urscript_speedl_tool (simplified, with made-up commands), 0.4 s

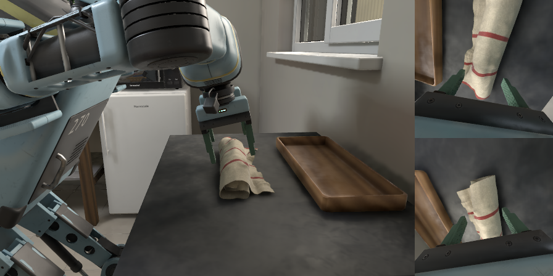R 52 231 683, 21 98 0, -98 21 1, 79. L 54 232 863, 21 98 0, -98 21 1, 82. Base. Camera 309, -1 27 96, 100 2 0

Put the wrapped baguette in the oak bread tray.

right: speedl(in_tool([0.000, 0.015, 0.092, 0.00, 0.01, 0.00]), a=5)
right: rq_move(85)
left: speedl(in_tool([0.000, 0.017, 0.091, 0.00, 0.00, 0.00]), a=5)
left: rq_move(80)
set_base([0.000, 0.000, 0.000])
